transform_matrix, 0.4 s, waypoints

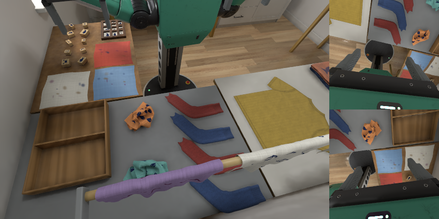R 424 -450 468, 0 0 -100, 0 -100 0, 110. L 503 -9 524, 0 0 -100, 0 -100 0, 110. Base. Camera 893 -359 719, -50 17 -85, 27 96 3
right matrix: 1.000 0.000 -0.003 0.424 0.000 -1.000 0.003 -0.450 -0.003 -0.003 -1.000 0.468; gripper: 0.110
left matrix: 1.000 0.000 -0.002 0.503 0.001 -1.000 0.003 -0.009 -0.002 -0.003 -1.000 0.524; gripper: 0.110
base: 0.000 0.000 0.000

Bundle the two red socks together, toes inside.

right matrix: 1.000 0.000 -0.003 0.423 0.000 -1.000 0.002 -0.448 -0.003 -0.002 -1.000 0.469
left matrix: 1.000 0.001 -0.002 0.502 0.001 -1.000 0.001 -0.008 -0.002 -0.001 -1.000 0.525
base: 0.068 -0.043 -0.030
